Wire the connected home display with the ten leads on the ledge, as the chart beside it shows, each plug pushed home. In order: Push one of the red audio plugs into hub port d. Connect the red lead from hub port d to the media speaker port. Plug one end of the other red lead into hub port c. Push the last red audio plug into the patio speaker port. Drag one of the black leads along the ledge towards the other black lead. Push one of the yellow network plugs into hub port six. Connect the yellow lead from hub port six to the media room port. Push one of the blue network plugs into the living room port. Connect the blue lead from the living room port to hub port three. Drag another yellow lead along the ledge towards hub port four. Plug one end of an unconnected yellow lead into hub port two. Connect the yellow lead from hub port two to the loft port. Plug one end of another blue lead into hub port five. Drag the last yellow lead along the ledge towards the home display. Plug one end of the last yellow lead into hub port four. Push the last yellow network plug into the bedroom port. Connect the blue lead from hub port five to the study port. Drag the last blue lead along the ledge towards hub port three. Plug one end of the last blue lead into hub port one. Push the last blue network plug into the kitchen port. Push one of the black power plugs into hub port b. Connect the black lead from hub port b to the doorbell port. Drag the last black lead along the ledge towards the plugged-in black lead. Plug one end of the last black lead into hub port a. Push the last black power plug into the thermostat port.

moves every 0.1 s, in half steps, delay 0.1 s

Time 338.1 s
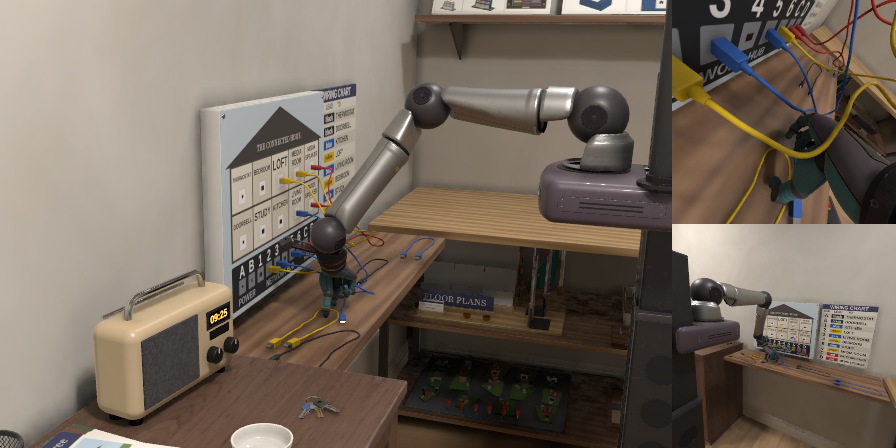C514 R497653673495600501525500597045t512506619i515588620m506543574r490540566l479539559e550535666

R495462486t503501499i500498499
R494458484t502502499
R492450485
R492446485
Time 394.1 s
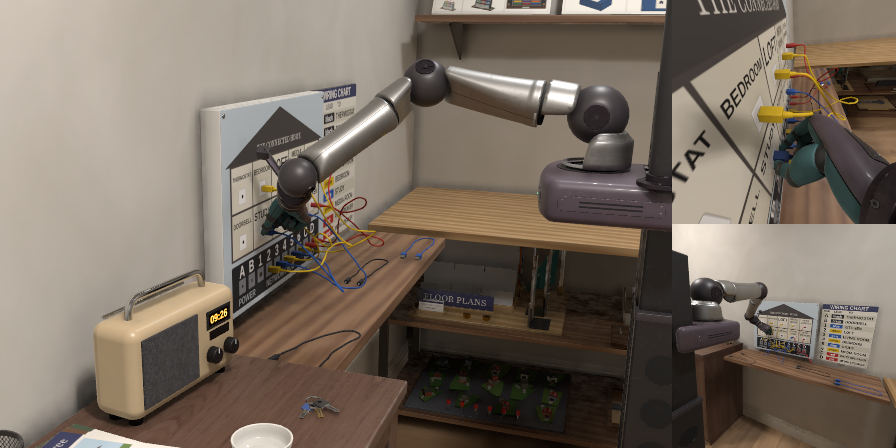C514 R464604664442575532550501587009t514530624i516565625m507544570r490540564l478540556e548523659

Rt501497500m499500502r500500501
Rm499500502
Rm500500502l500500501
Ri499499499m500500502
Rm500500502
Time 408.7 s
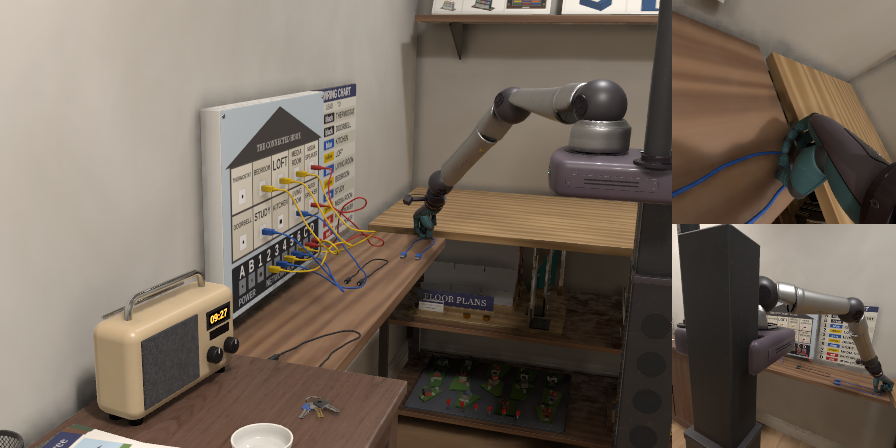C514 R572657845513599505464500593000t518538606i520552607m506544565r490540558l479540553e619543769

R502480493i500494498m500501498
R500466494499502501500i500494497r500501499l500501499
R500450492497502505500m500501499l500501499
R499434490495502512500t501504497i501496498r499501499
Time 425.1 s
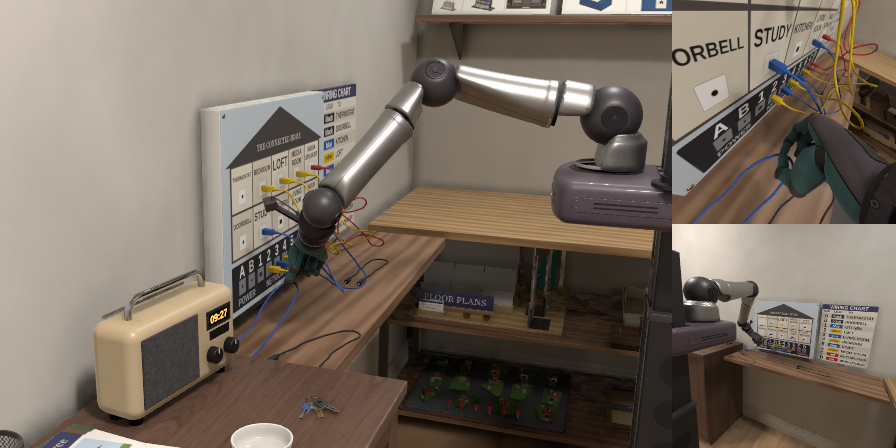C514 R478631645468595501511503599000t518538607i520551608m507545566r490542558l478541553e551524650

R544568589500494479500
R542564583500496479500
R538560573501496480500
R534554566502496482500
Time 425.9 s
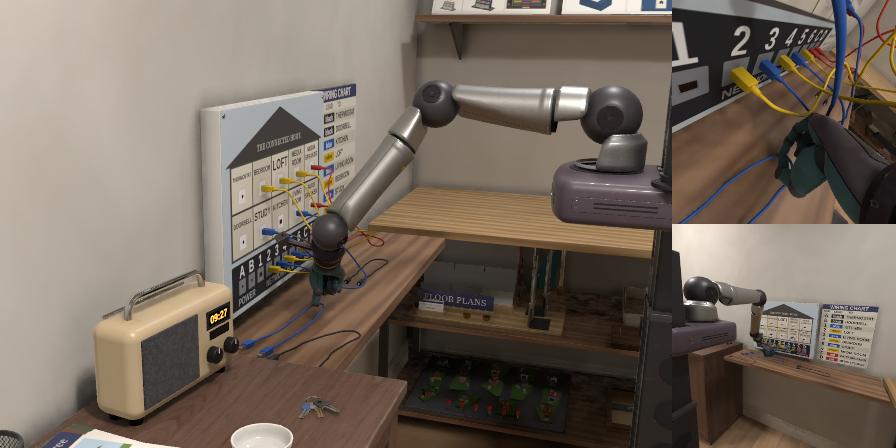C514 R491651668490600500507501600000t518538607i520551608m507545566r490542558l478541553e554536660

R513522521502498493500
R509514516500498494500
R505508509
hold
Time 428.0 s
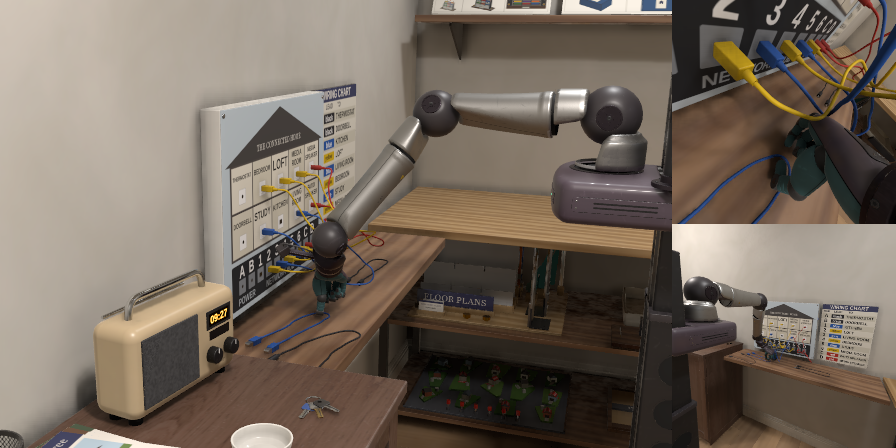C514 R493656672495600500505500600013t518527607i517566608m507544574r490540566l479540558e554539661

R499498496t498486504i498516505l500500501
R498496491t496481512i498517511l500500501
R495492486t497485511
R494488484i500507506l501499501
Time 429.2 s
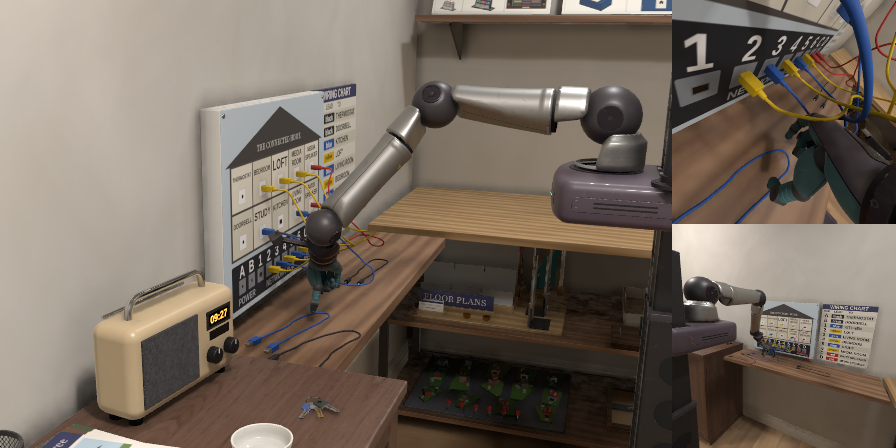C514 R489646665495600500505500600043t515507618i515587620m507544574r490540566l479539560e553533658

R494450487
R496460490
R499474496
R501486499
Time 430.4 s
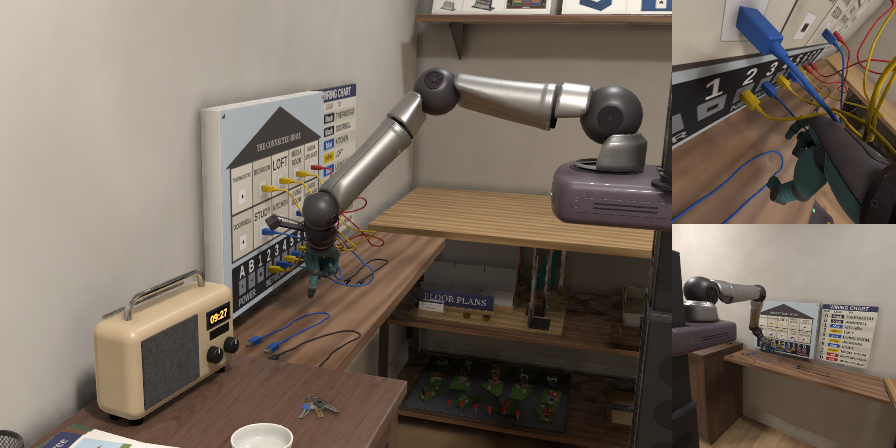C514 R488638663495600500505500600043t515507618i515587620m507544574r490540566l479539560e553527658

R487496450501496504500
R481494431501492507500
R477490408499484514500
R474486395499478520500
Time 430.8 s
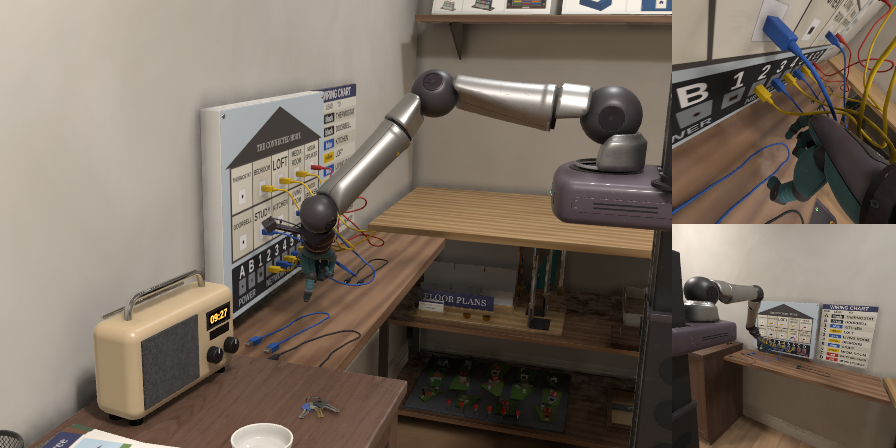C514 R484638653491600500501500600043t515507618i515587620m507544574r490540566l479539560e552528652

R476482395497472527500
R481482404497468530500
R485482420495468531500
R488482430494468529500
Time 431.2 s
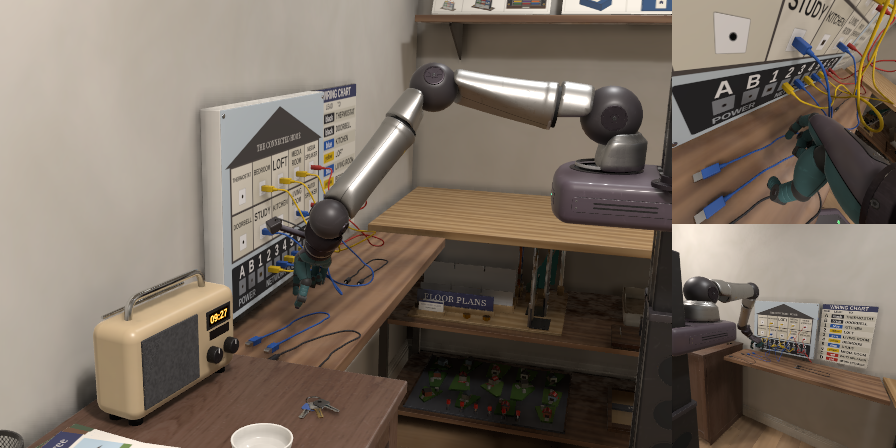C514 R479635636476597497484499599043t515507618i515587620m507544574r490540566l479539560e550523646

R491484441493470528500
R493486450492472524500
R496488463493478519500
R499490474495484515500
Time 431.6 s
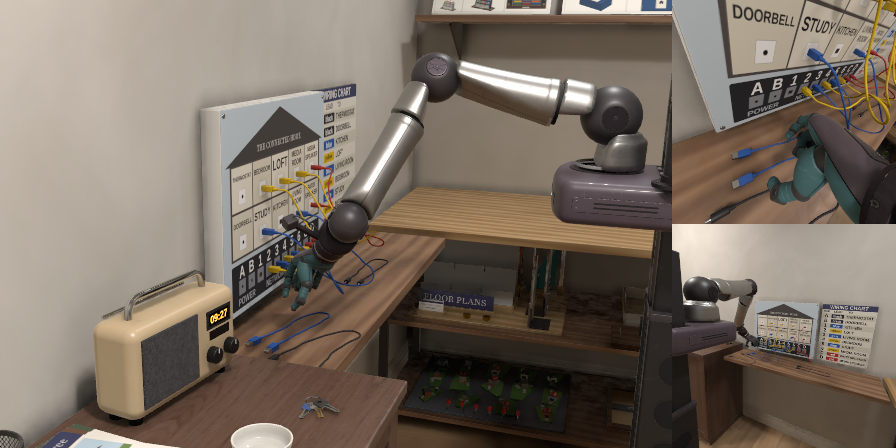C514 R477633627464592488469500595043t515507618i515587620m507544574r490540566l479539560e551519644

R499494484497490508500
R502496493
R501498499499498501500
hold
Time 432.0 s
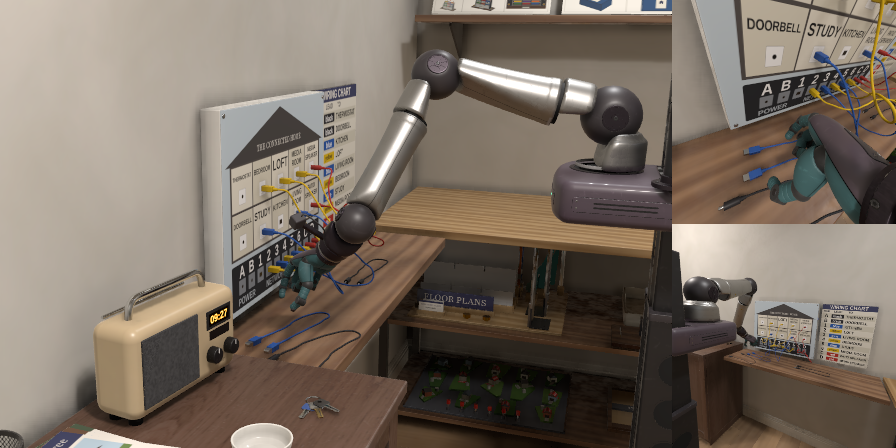C514 R477632624461591485464500593043t515507618i515587620m507544574r490540566l479539560e551518644

hold
hold
hold
hold
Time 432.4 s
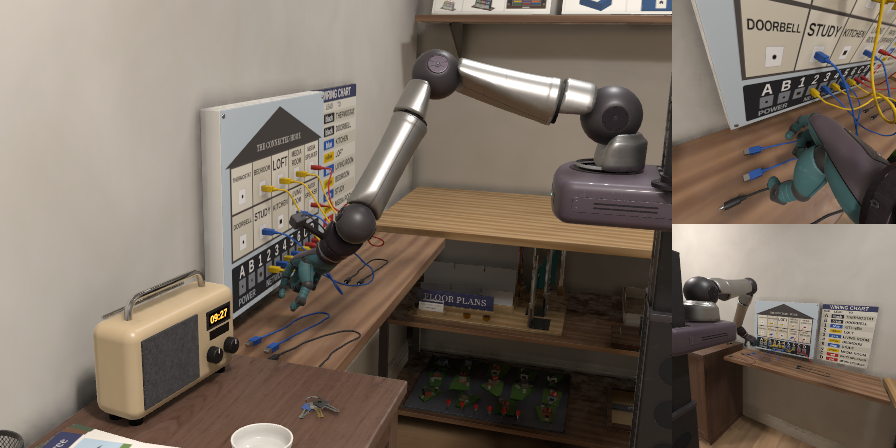C514 R476632625461591485464500593043t515507618i515587620m507544574r490540566l479539560e551518644

hold
hold
hold
hold
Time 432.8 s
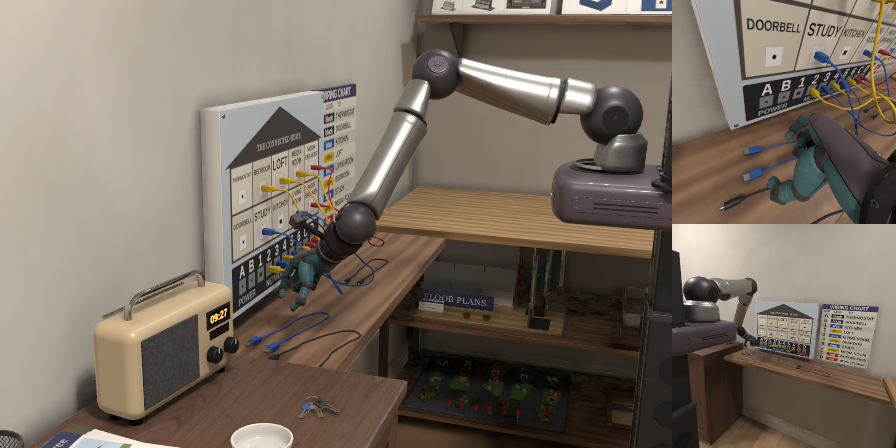C514 R476632625461591485464500593043t515507618i515587620m507544574r490540566l479539560e551518644

hold
Rt500496503i499504503
Rt501489505i500512505
Rt498485505i500513505
Rt498486502i501510502
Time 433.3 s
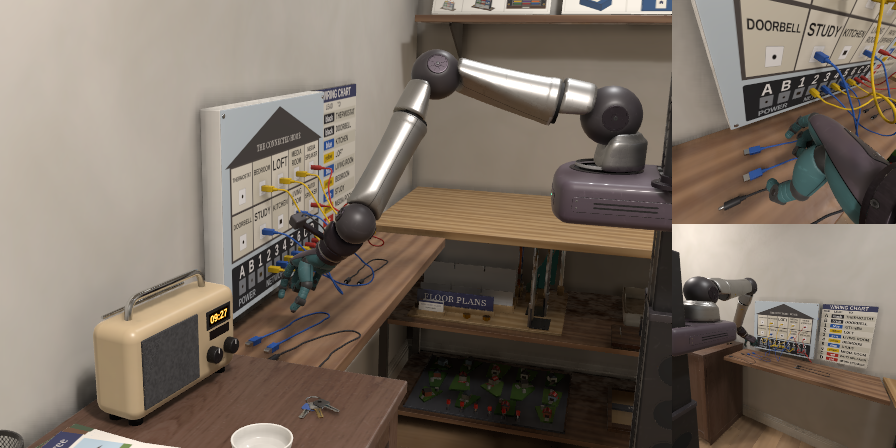C514 R476632625461591485464500593060t515497624i515599625m507544574r490540566l479539560e551518644

Rt501491499i501507499
Rt501496499i500504499
hold
hold
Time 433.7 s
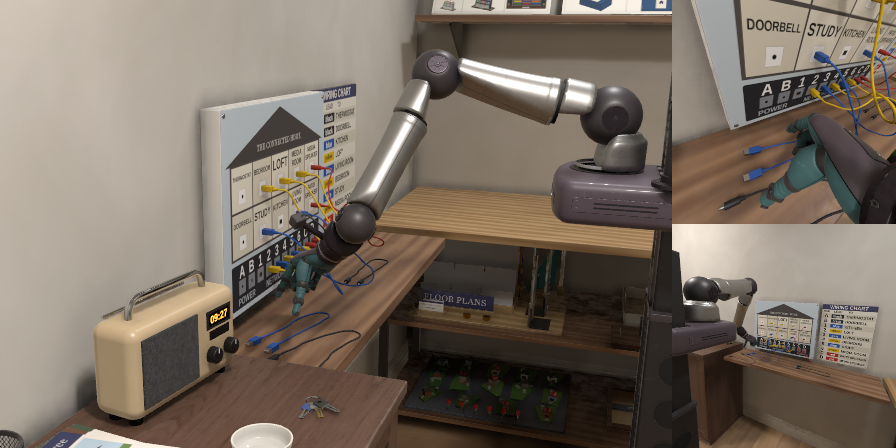C514 R476632625461591485464500593072t515488623i515605624m507544574r490540566l479539560e551518644

R505502506500498503500t500513501i500490501
R511506512497494505500t500512502i500484502
R516514518495490510500t500514501i500484501
R521520524494486511500t500511500i500487500
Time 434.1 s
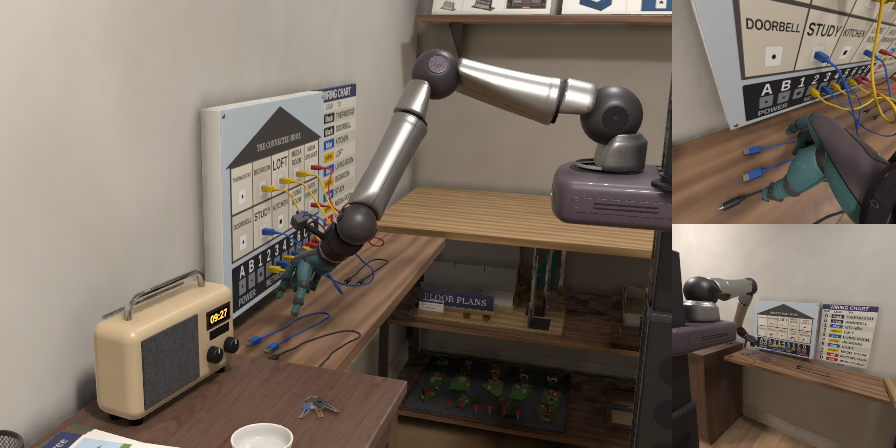C514 R477633625459590484463500593055t515499625i515593625m507544574r490540566l479539560e551518646

R524526527492482515500t500510500i500488500
R528528529489476518500t500510500i500488500
R528526523486472520500t500510500i500488500
R522522510483468523500t500509500i500488500
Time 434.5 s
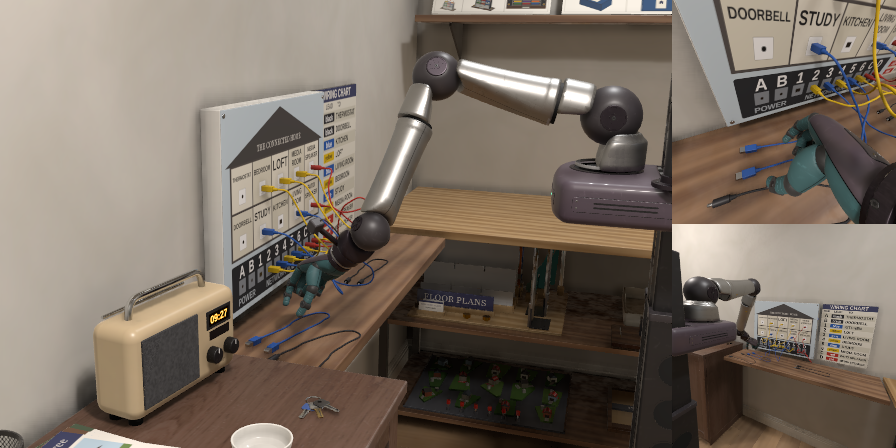C514 R480637629454585475453500588034t515511625i515577625m507544574r490540566l479539560e553520653

R502522482480468523500t500509500i500495500
R477524459482466522500t500510500i500496500
R449524467482464516500t500501499i500496499r500500499
R434520498488462511500t501505498i501490498m500500498r500500498l500501498
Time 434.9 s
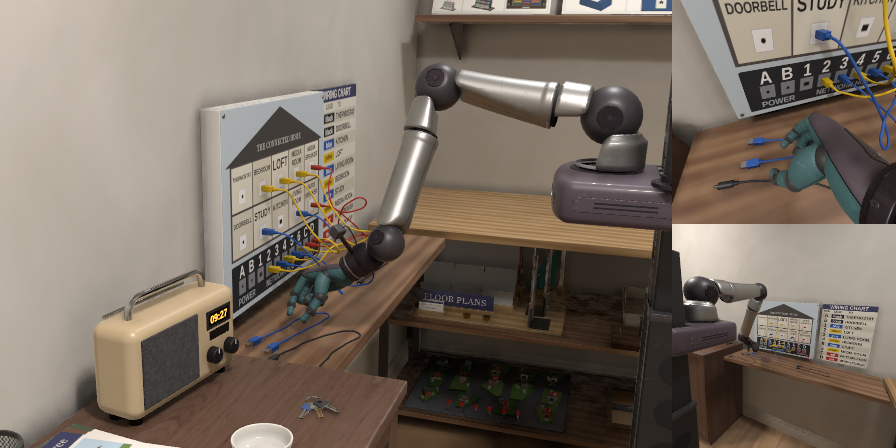C514 R480641626450576458437501578019t515523625i515569625m507544574r490540566l479539560e555529662

R437502537493462507500t500503500i500499500m499500500r500500499l500501500
R451484565497464505500t500508499i500497499m500500499r500500499l500500499
R465476572500468506500t501511498i501494498m500500497r500500497l500500498
R471480563501474504500t500500501i500503501m500500501r500500501l500500501
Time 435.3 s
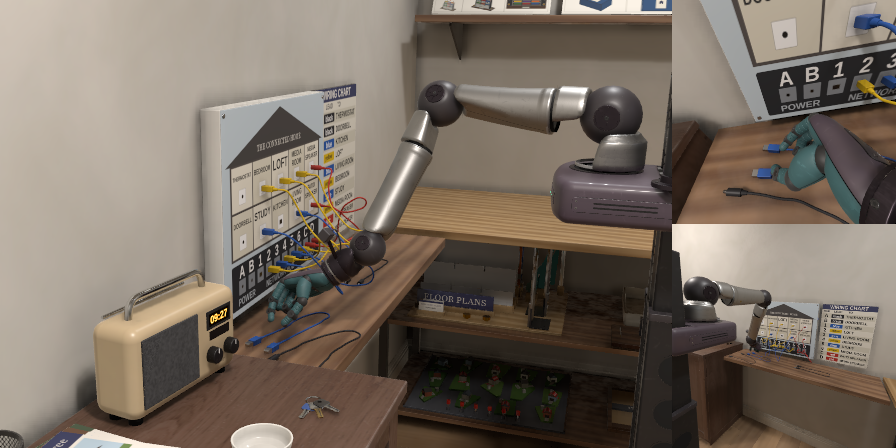C514 R470641630458572445422502562011t515528624i516563624m506544573r490540565l479539559e560536673

R476494540501482504500t500496501
R481506517m500500502r500500502l500500502
R490510504501494501500i499502500m500500501
hold
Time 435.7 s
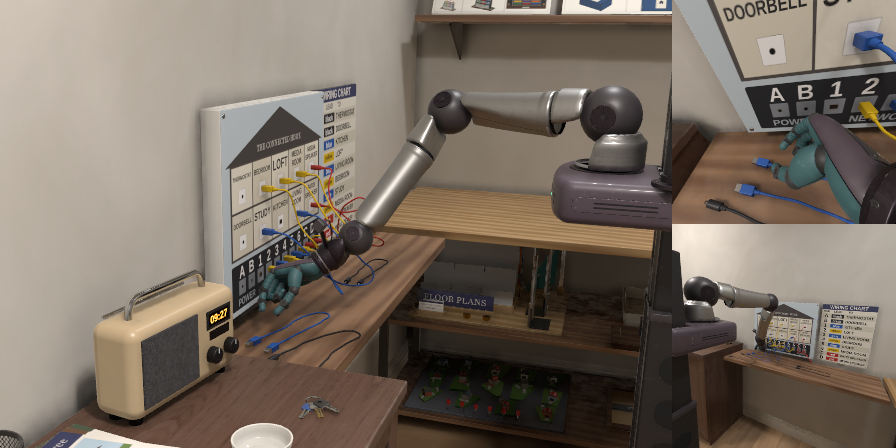C514 R466641636463571441416500554014t515526624i516567626m506544574r490540566l478539560e564541679

R500500500
hold
hold
R494504487
R486512472500502500500
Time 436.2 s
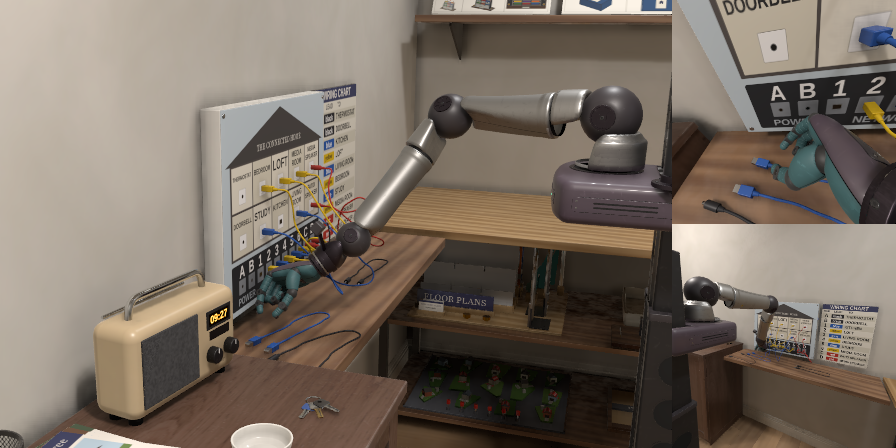C514 R466641636463572441415500553014t515526624i515567625m506544574r490540566l478539560e564542679

R477528459
R476540455
R481544466500502500500
R489540478
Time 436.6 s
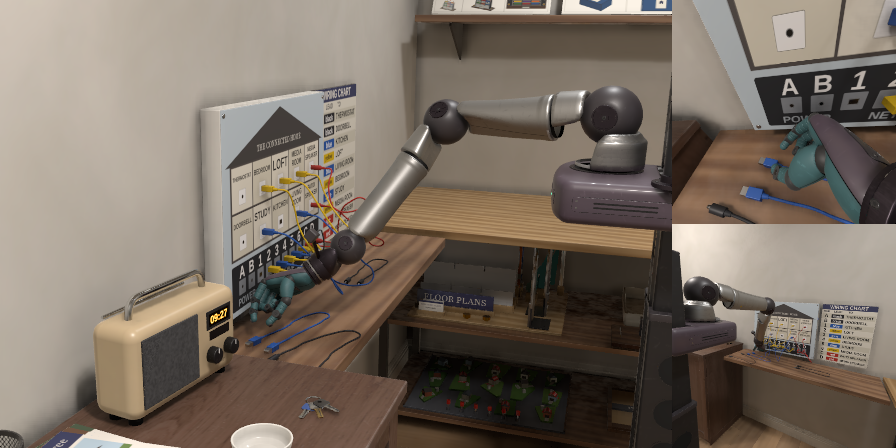C514 R462646630463572441416500554014t515526624i515567625m506544574r490540566l478539560e560548671

R496530490
R500522494
R501514499
R503510500
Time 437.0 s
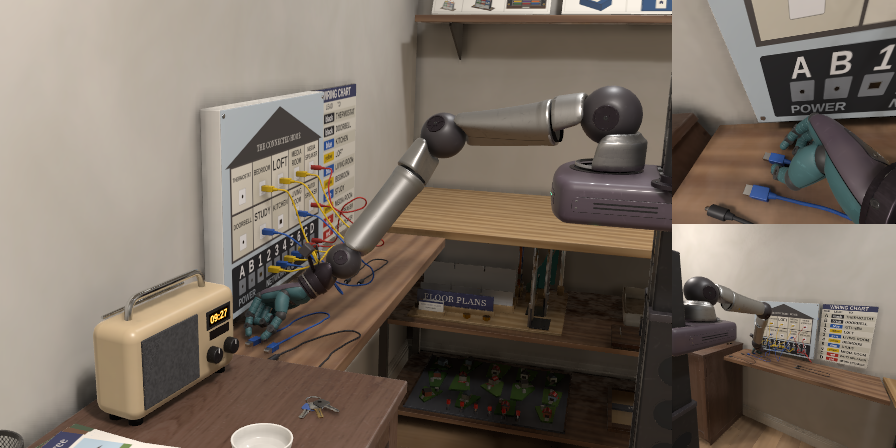C514 R460652628462572441416500554014t515526624i515567625m506544574r490540566l478539560e560553669

hold
hold
Rt499500500
Rt499505500i500496500
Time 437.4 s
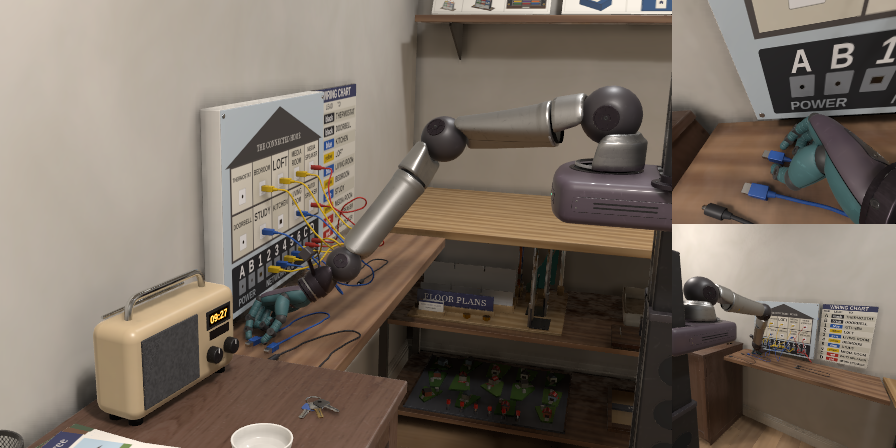C514 R460653628462572441416500554014t516526624i515567625m506544574r490540566l478539560e560554669

hold
Ri500496500
Rt499504500i500495500
Rt499504500
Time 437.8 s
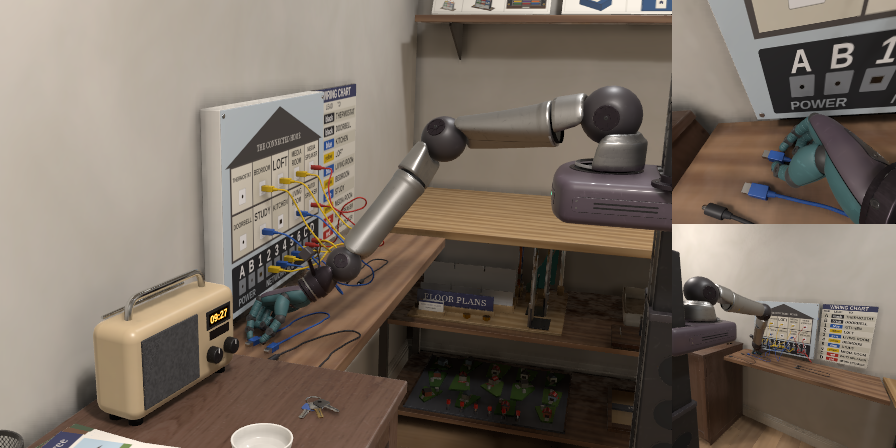C514 R460653628462572441416500554008t516530624i515563625m506544574r490540566l478539560e560554669

Rt499504500i500495500
Rt499505500i501495500
Rt499503499i500497499
Rt499508497i501493497m500500498r500500498l501500499
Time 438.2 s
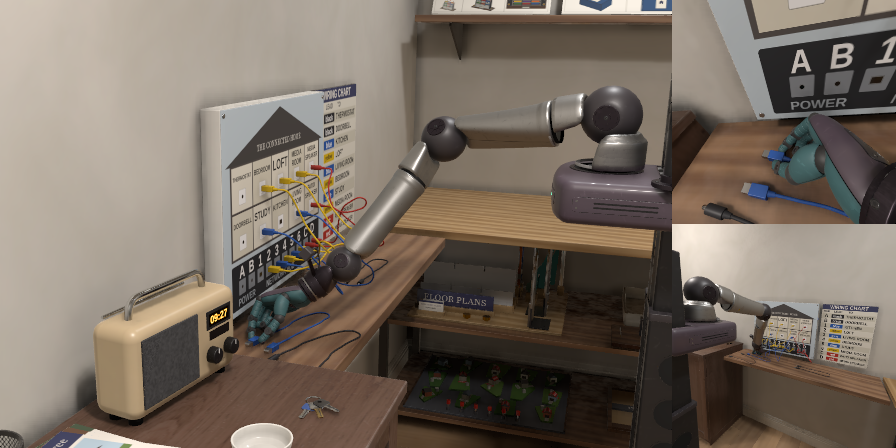C514 R460653628462572441416500554004t516532625i516560626m506544574r490540566l478539560e560553669

Rt500513495i502489495m500500497r500500497l501500497
Rt500512496i502490496m500500497r500500497
Rt500507498i501494498m500500497r500500497l501500497
Rt499505499i500495499m500500497r500500497
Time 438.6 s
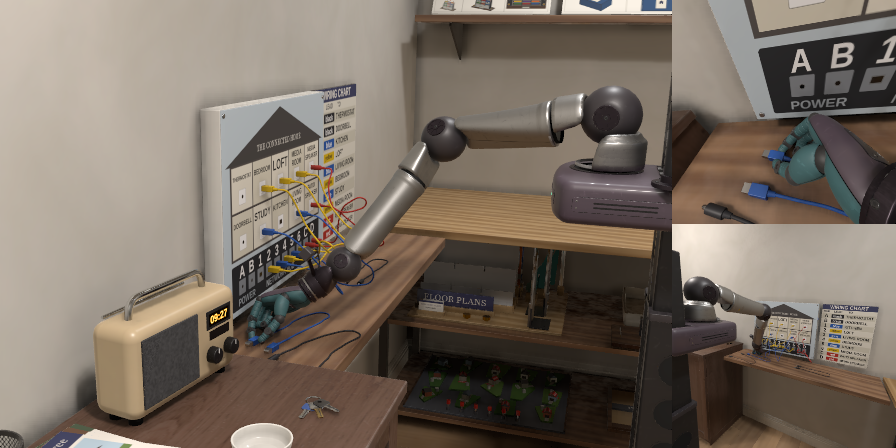C514 R460653628462572441416500554003t516534624i516559625m506544572r490540563l479539557e560554669

Rm500500497r500500497l500500498
Rm500500497r500501498l500500498
Rm500500497l500501498
R501498499t500507498i501493498
R503492500t500511496i502488496m500500498r500501499
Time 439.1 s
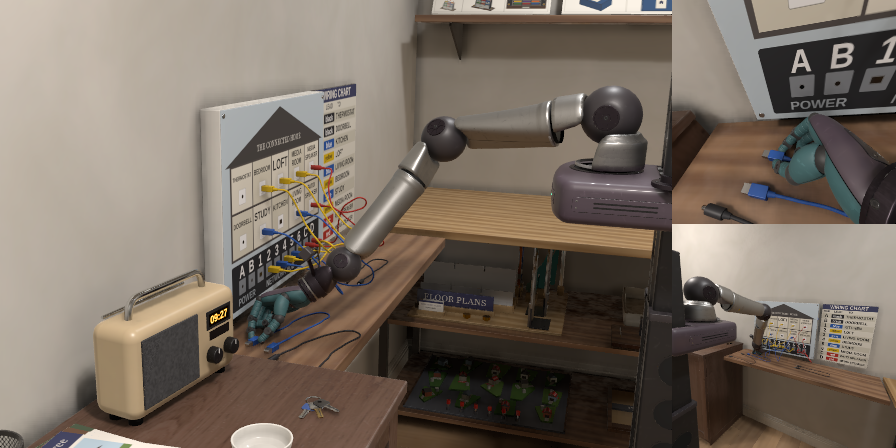C514 R460653628462572441416500554003t516534624i516560625m507544567r490541560l479540554e560554669

R503484500500502500500t500513495i502487495m500500498r500501498l500501499
R503470500500506500500t501514496i503486495m500500497l500501498
R504462499500510500500t501514496i502486495r499501498
R506458498500516500500m500501498
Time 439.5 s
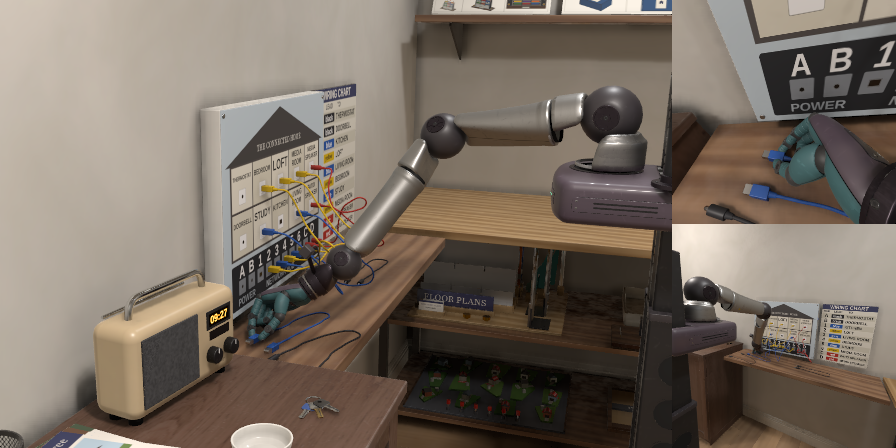C514 R461650628461572442417500556003t516534624i516559625m507544564r490542558l478541552e558548668

R509462498500522500500r500501498
R511464501500530500500
R514470501500536500500t502516495i503485495r500501499l500500499
R515472502501542499500t502519493i503482493
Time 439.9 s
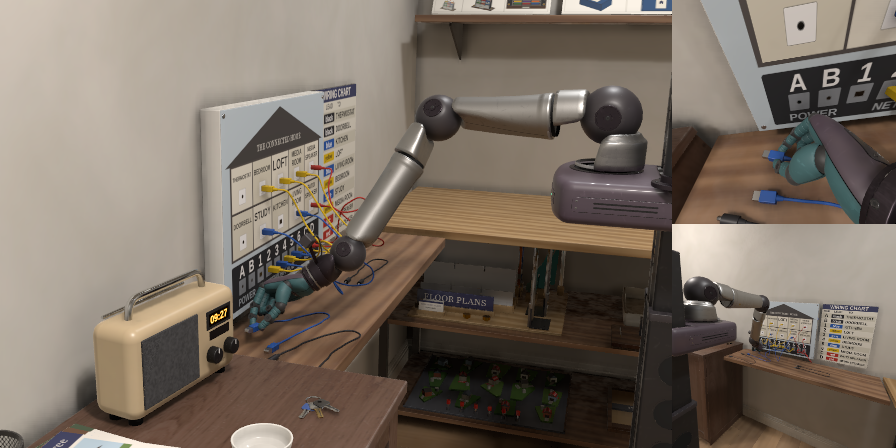C514 R462643628452571449427500568003t516534624i516559625m507545563r490543556l478541551e554538662

R517474504501544499500t503521492i504479491
R518476505501546499500t503524490i504476489
R518478508500546500500t503526489i504473487
R519478512500548500500t504529487i503471485
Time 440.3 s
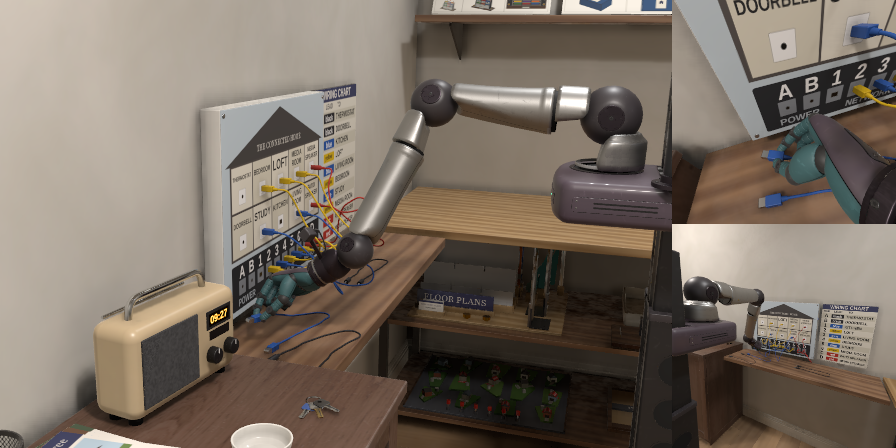C514 R464639629441572463447500585002t516535624i518559625m507545563r490543556l478541551e551531653

R519478515500548500500
R519476518500548500500
R519476521500548500500
R520478525500548500500
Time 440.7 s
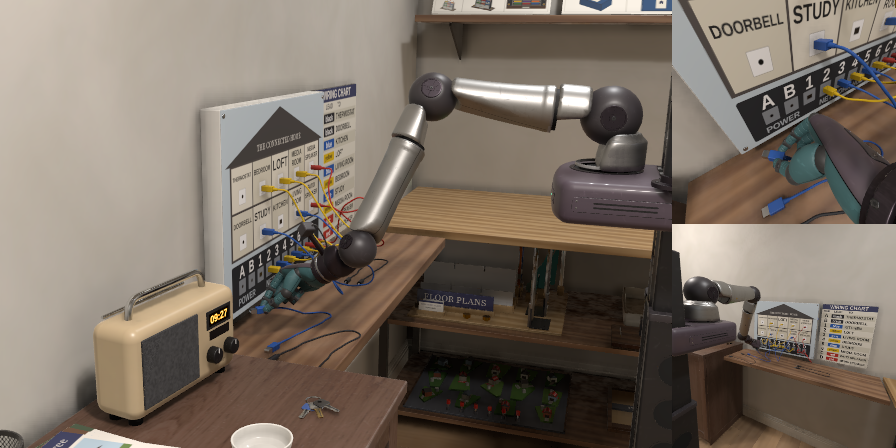C514 R466636632434572478469500595002t516535624i516559625m507545563r490543556l478541551e550529648

R518478529500546500500
R519478537500546500500e499504496
R519478542500546500500e500504500
R524480551501548499500t504526489i505474488e501506504
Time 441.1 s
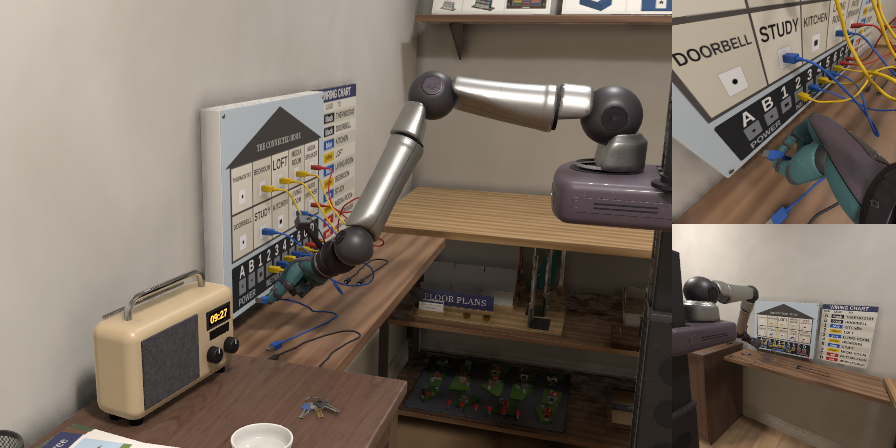C514 R469633637430572496495501600002t516535624i516559625m507545563r490543556l478541551e550529646

R528480558501548499500t503518494i503482493m500500499l500501500
R532482566503544500500t502514496i502485495r500501499
R531484568504538502500t502514495
R514486567506528500500t501513495i502486495
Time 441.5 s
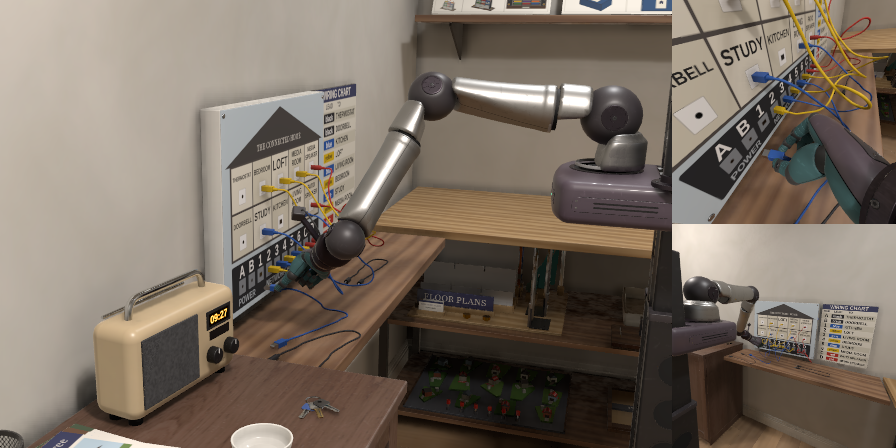C514 R473630648432572515522500598003t517534624i516559625m507545562r490543555l478542551e550529648

R494490559504520499500
R479494543t501513496m500500501
R476496527
R484496515501502501500
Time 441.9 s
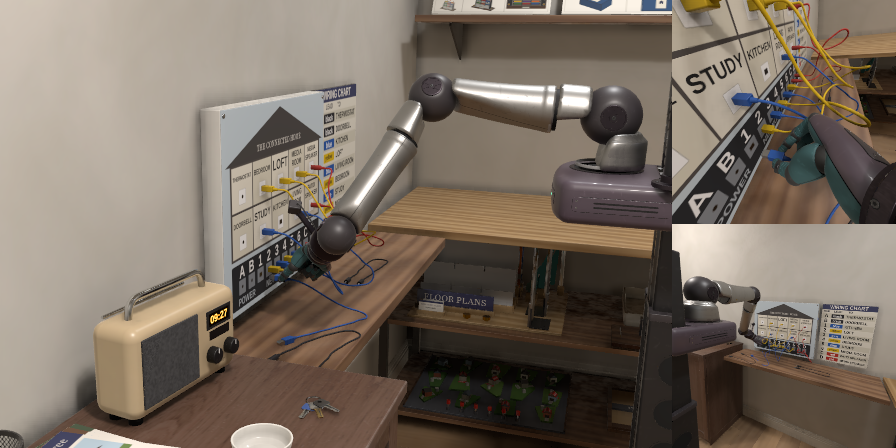C514 R472629657435572524532497595003t517534624i516559625m507545562r490544555l478542551e550531649

R491496508t500515495
hold
R501498501500500500500
hold
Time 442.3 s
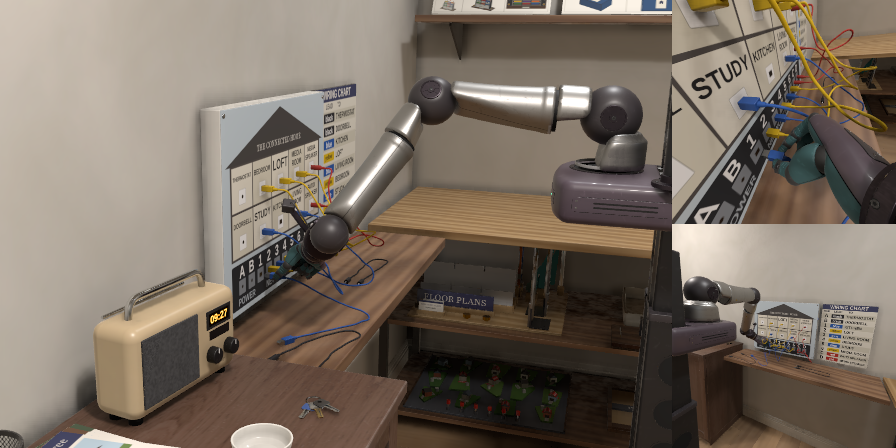C514 R470628659434571525533497594003t516534624i516559625m507545563r490544555l478542551e550531649

hold
hold
R496498501500502497500t500513496i502488496
R490498504500504494500t500512496i502489496
R486498505t500511497
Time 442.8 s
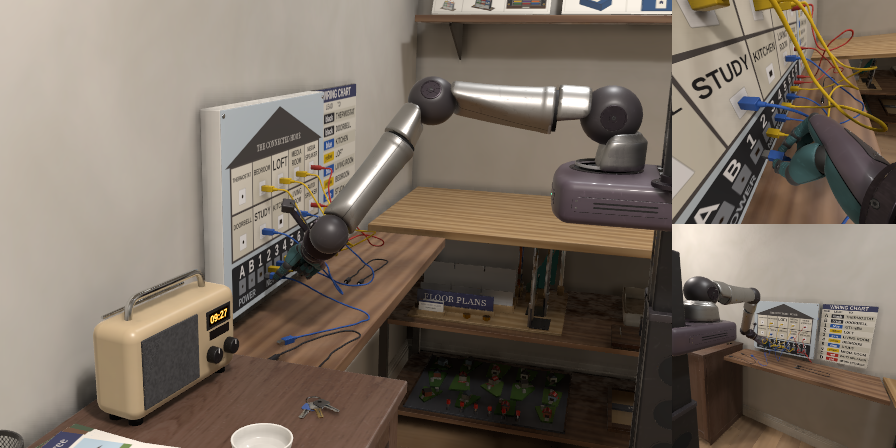C514 R470628659435572525533497594003t516534624i516559625m507545563r490544555l478542551e550532648

R488498505t501510497i502490497
R491496505
R491496505
R491498505t501509498i501490497
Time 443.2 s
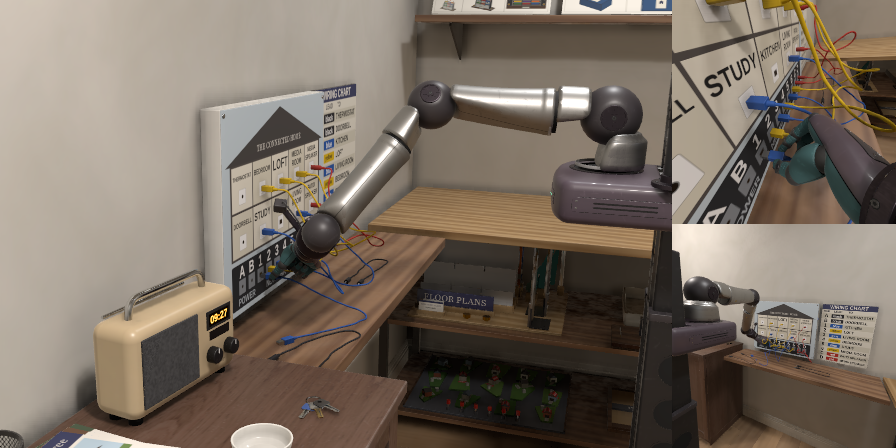C514 R468628659437573526535496594003t515534624i516559626m507545563r490544555l478542551e550533648

R493498504
Rt501511497i501488496r500500501
Rt502513496i502486495
Rt503514495i503484494
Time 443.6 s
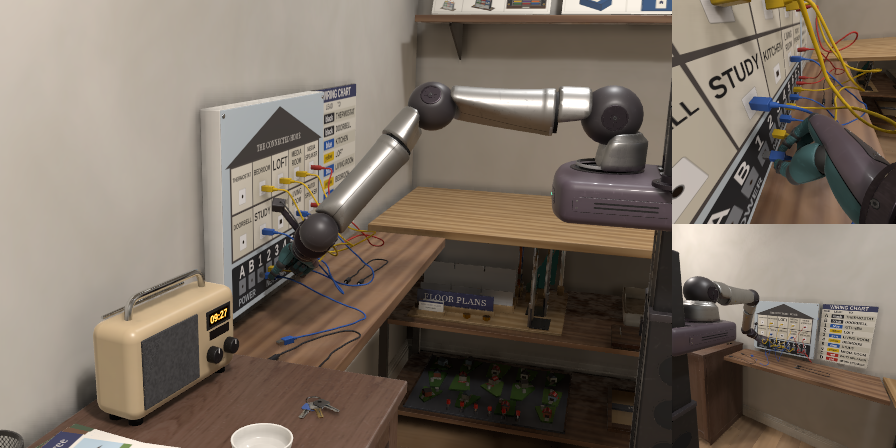C514 R467628660437573526535496594003t513535624i516560626m507545563r490544556l478542551e550534647

Rt503516495i503482494l501499500
Rt504517494i504481493
Rt504518494i504480492
R496498504i503479492
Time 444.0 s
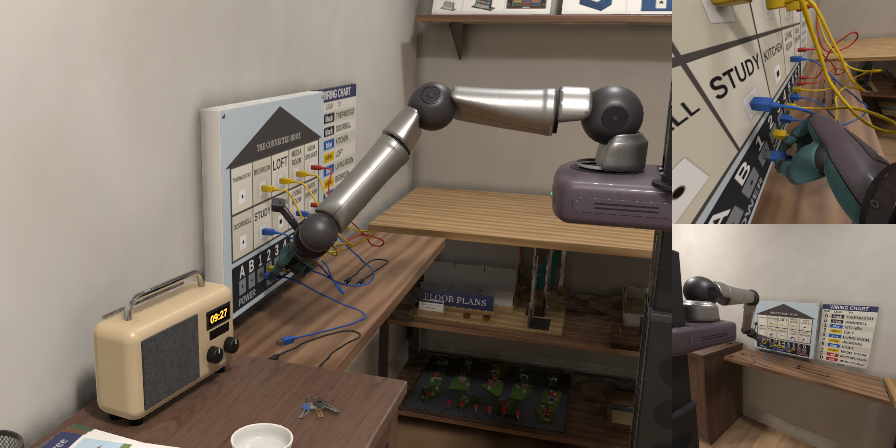C514 R467628660437573527535496594001t513536624i517560626m507545563r490544556l478542551e550534647

R494498502
R493498504
hold
hold
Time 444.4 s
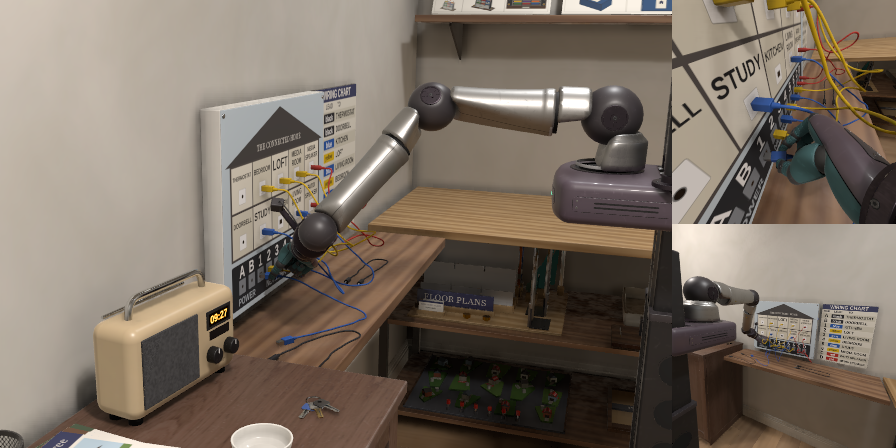C514 R466628660437573526535496594001t511537623i515560626m507545563r490544556l478542551e550534647

R496500501
hold
hold
R504498499
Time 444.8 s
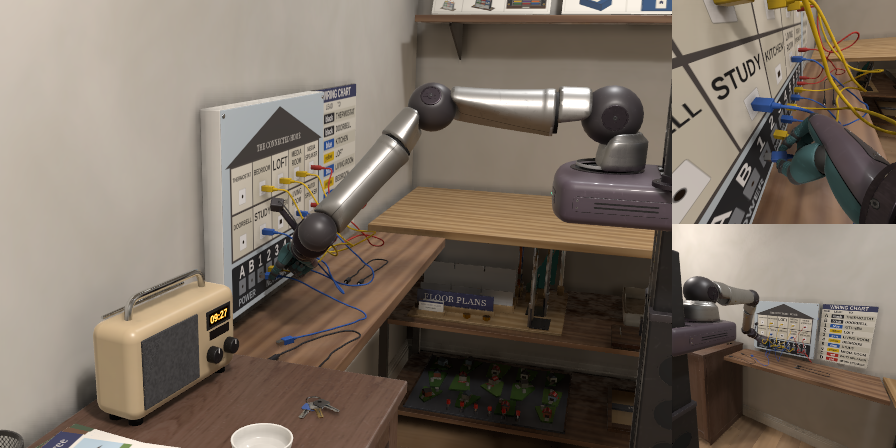C514 R466628660437573527535496594001t510537623i515560626m507545563r490544556l478542551e550535647

R513498497
R519498494
R522500494
R517498498t504513496i503485495
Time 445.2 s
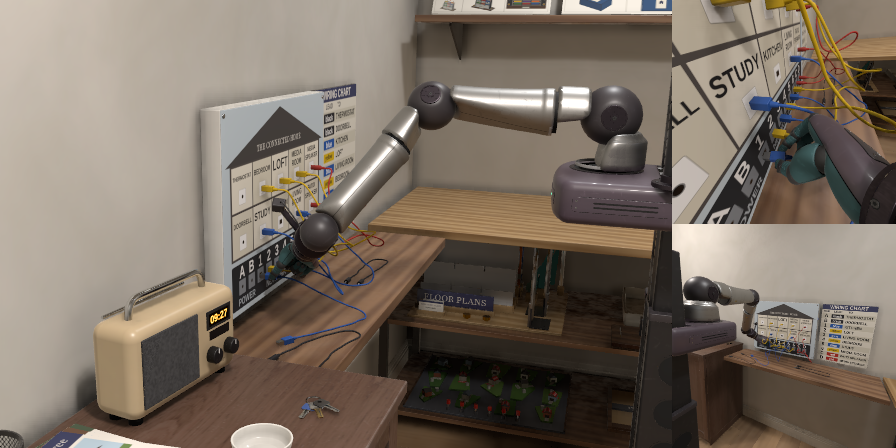C514 R468628659437573526535496594002t513536624i516560626m507545563r490544556l478542551e550533648

Rt503508498i502490497r500500499
hold
hold
R503498500i501489497
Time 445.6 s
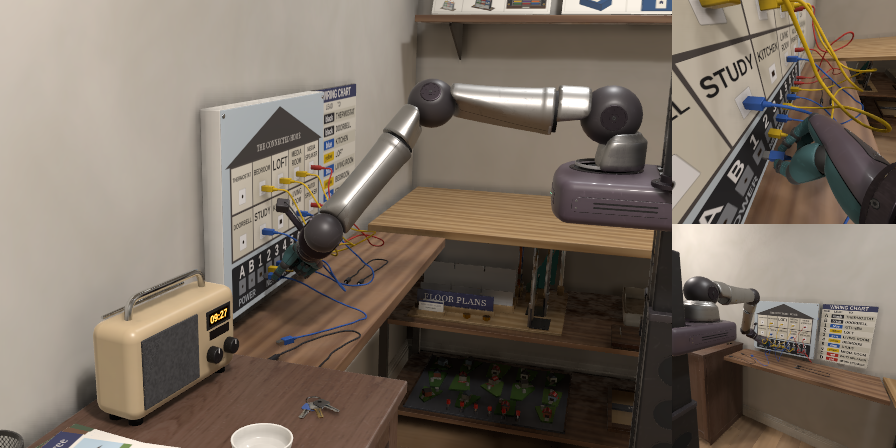C514 R469628659437573526535496594003t514534624i516560626m507545563r490544556l478542551e550532648

hold
hold
hold
hold
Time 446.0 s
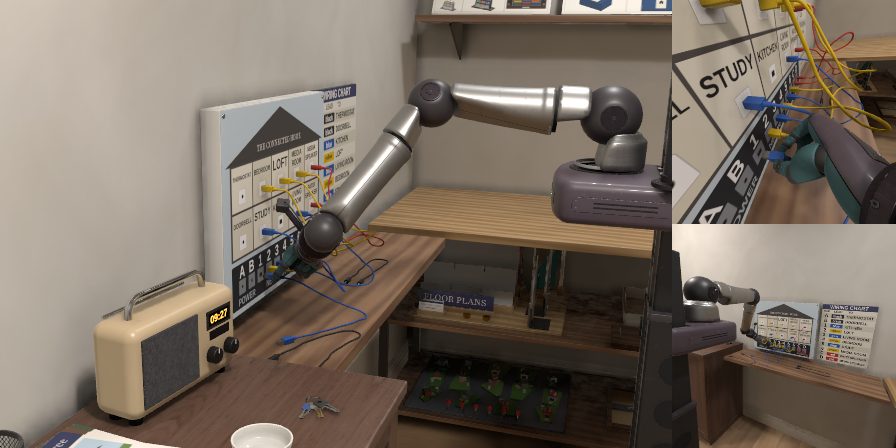C514 R469628659437573526535496594003t514534625i516559626m507545563r490543556l478541551e550532648

R501498501497504500500
R500498503494508500500
R498498504493510501500
R498498504493510501500
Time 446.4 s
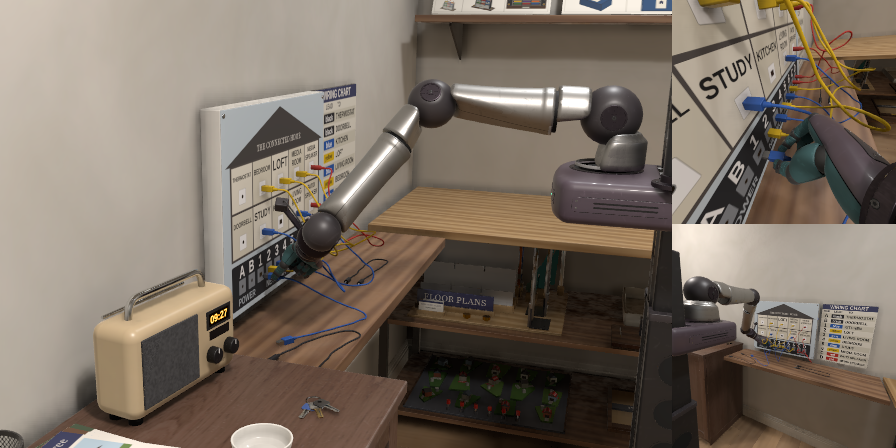C514 R469628659438574527538498593003t514534625i516559626m507545563r490543556l478541551e550533648

R496496504
R494496502497504500500
R493498504
R493498504
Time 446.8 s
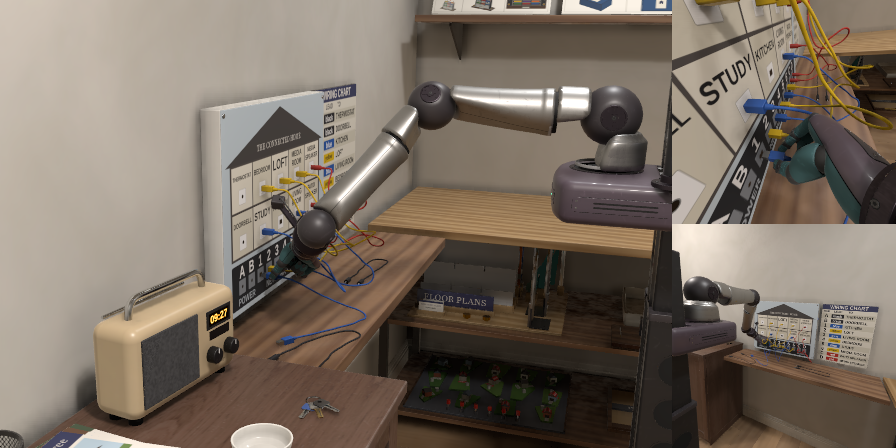C514 R468628659439574527541500591003t514534625i516559626m507545563r490543556l478541551e550534648

R493498504
R493498504
R496498504
Rt502511497i502488496r499500500
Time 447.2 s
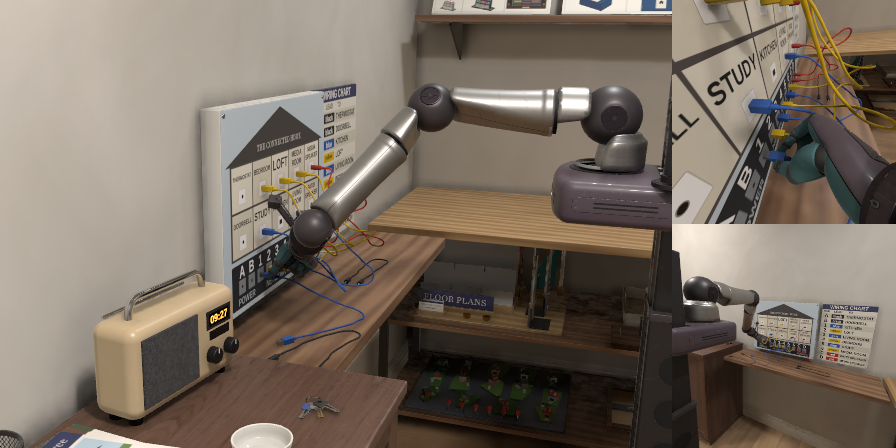C514 R467628660439574527541500591003t514534625i516559626m507545563r490543556l478541551e550535647

Rt502513496i502486495
Rt502515495i502484494
Rt503517495i503483494
Rt503519494i503481493
R497498503t504520493i504479492
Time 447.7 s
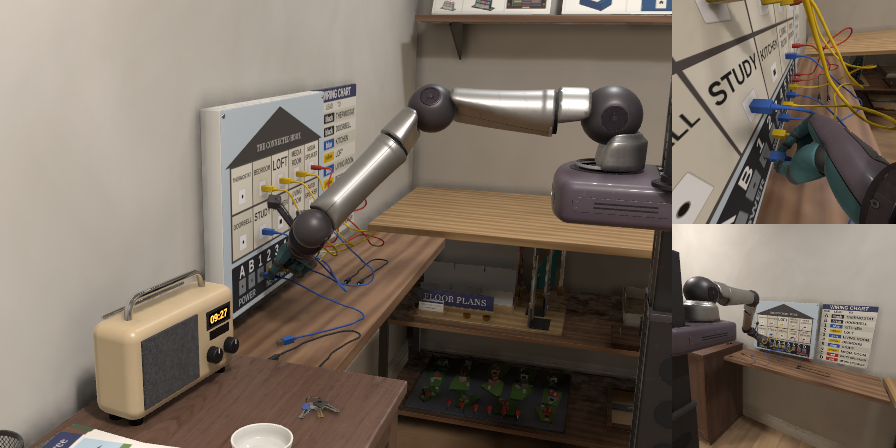C514 R466628660439574527541500591002t513535624i516559626m507545563r489543556l478541551e550535647

R493498504
R493498504
hold
hold
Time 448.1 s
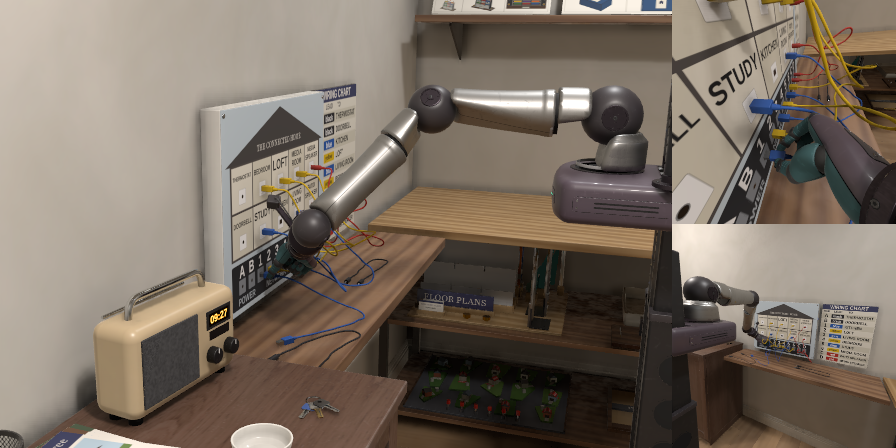C514 R466628660439574527541500591001t513536624i519560627m507545563r489543556l478541551e550536647

hold
R493498501500506500500t505526489i502470486
R493498498500510500500t505529487i503467484
R490498498500510500500t506530486i504467483
R490498498
